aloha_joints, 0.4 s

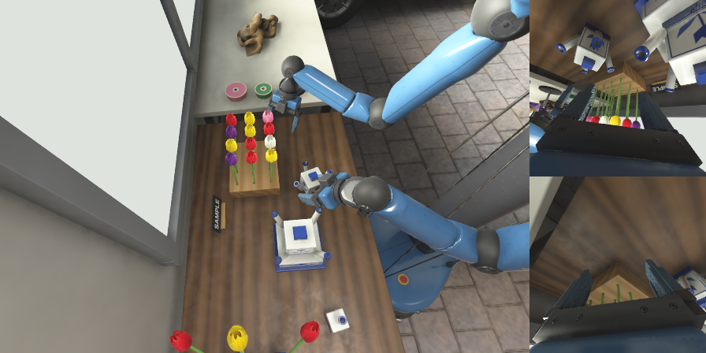R joints 47 14 95 15 -106 -84, 426 -508 823, 22 13 -97, -66 75 -5, 94. L joints -39 12 107 16 -81 -24, 459 -173 911, 28 -58 -76, 91 42 2, 78. Torso joints 645. Base. Camera 665 121 1618, -11 -48 -87, -94 33 -7
[-0.686, 0.210, 1.860, 0.280, -1.421, -0.410, 0.83, 0.827, 0.251, 1.665, 0.268, -1.849, -1.466, 1.00, 0.645, 0.000, 0.000, 0.000]

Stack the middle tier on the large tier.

[-0.736, 0.255, 1.707, 0.416, -1.426, -0.648, 0.83, 0.827, 0.251, 1.665, 0.268, -1.849, -1.466, 1.00, 0.645, 0.000, 0.000, 0.000]
